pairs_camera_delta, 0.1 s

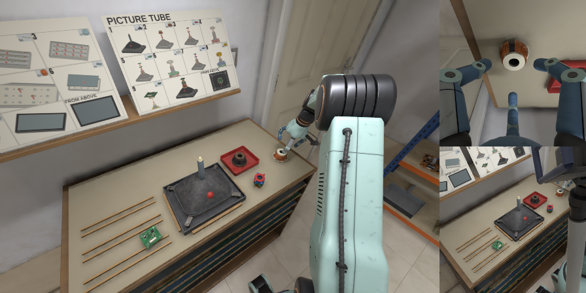R 316 -9 844, -12 59 80, -99 -5 -11, 74, tips 0 -45 146, 39 22 146, -39 23 146. Base. Camera 662, 0 -74 -67

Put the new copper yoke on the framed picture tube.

position x=-3 y=+19 z=+18 rotation rx=-0.1 ry=+0.0 rz=+0.0 grip=+5 thumb thumb_x=+0 thumb_y=-3 thumb_z=+0 index index_x=+3 index_y=+2 index_z=+0 middle middle_x=-2 middle_y=+1 middle_z=+0 | base forward=+0 left=+0 turn_left=+0.0
